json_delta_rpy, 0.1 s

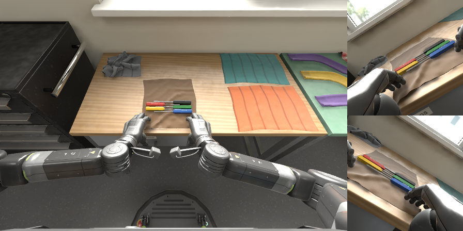R 397 -64 778, 34 15 -93, 94 0 34, 90, tips 15 -6 125, 21 99 125, 4 99 125, -13 100 122, -27 96 106. L 396 109 778, 33 -16 -93, -94 1 -34, 90, tips 15 6 125, 21 -99 125, 4 -99 125, -13 -100 122, -28 -100 105. Base. Head 0 52. Camera 99 0 1336, 56 0 -83, 0 -100 0

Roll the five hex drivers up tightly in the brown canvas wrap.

{"right": {"position": {"x": -1.4, "y": 0.1, "z": -0.4}}, "left": {"position": {"x": -0.9, "y": 0.1, "z": -0.9}}}
